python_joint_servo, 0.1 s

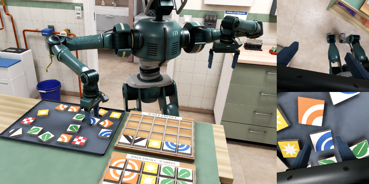R joints 104 91 -120 121 -99 77 -21, 324 -408 31, 0 -1 -100, 79 -61 0, 58. L joints 116 65 -90 128 -66 102 -126, 319 241 245, 0 1 -100, -22 -98 0, 110. Torso joints 404. Base. Camera 1247 -456 640, -85 25 -46, 26 96 3
right.servo_j([1.821, 1.584, -2.101, 2.104, -1.722, 1.338, -0.375])
right.gripper.move(0.058)
left.servo_j([2.028, 1.129, -1.570, 2.243, -1.154, 1.773, -2.204])
left.gripper.move(0.110)
torso.move(0.404)
base.move(0.000, 0.000, 0.000)

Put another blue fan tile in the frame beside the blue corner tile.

right.servo_j([1.801, 1.577, -2.112, 2.097, -1.735, 1.309, -0.370])
